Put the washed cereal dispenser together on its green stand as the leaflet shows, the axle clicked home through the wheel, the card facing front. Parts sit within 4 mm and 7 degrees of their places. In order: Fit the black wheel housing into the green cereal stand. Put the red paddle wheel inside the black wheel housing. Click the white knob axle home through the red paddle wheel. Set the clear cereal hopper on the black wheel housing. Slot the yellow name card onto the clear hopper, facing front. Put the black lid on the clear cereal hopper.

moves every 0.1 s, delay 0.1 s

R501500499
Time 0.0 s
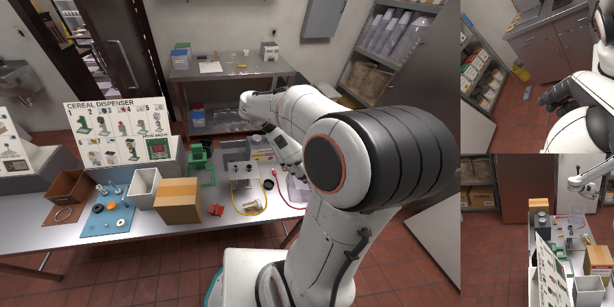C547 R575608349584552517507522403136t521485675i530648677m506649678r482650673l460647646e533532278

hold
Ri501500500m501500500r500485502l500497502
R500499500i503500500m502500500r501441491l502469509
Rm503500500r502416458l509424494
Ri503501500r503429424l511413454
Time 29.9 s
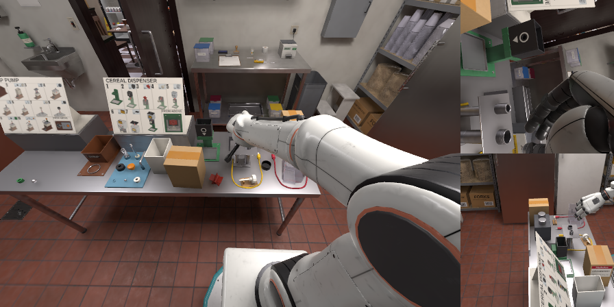C547 R515631395543581540440492580013t521549677i533584678m509584678r486557594l470555585e537529257

R460528491496480509500
R465526485495481509500
R466526479493481509500
R466528472490481509500
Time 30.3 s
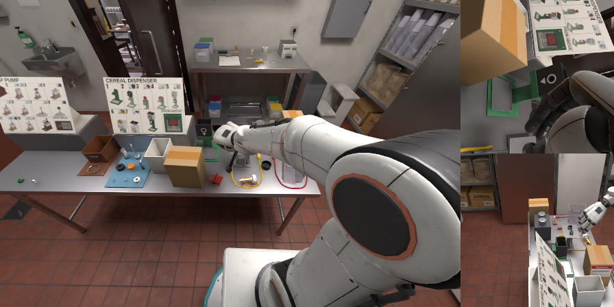C547 R496643391521587544420489560013t521549677i533584678m509584678r486557594l470555585e535529264

R468527468489481509500
R473525465489483508500
R480520468490486507500
R487514474492489505500
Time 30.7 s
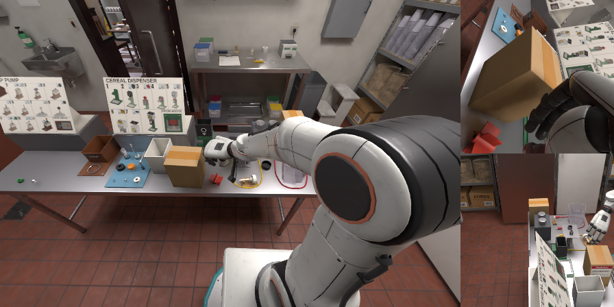C547 R482655377502594533409488539013t521549677i533584678m509584678r486557594l470555585e534530270

R493508483494493504500
R497504492
hold
hold
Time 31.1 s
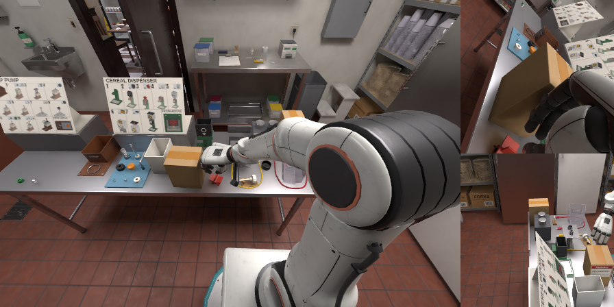C547 R478659371495596527406486532013t521549677i533584678m509584678r486557594l470555585e533531273

hold
hold
R500508502
R499517505
R499522507
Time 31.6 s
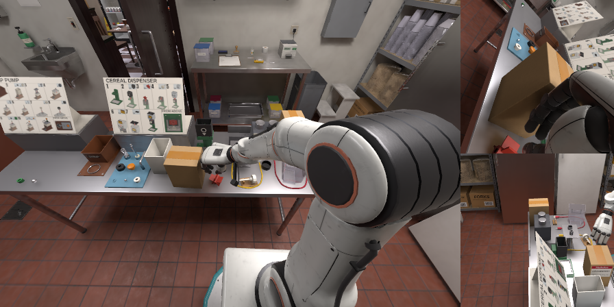C547 R478660372495596527406486532013t521549677i533584678m509584678r486557594l470555585e533531275

R500522507
R501521506
R502518505
R502516504
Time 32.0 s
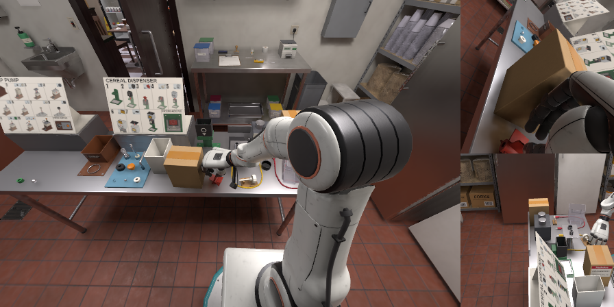C547 R478670375495596526406487532013t521549677i533584678m509584678r486557594l470555585e530534285

R501513503
R501507501
hold
hold
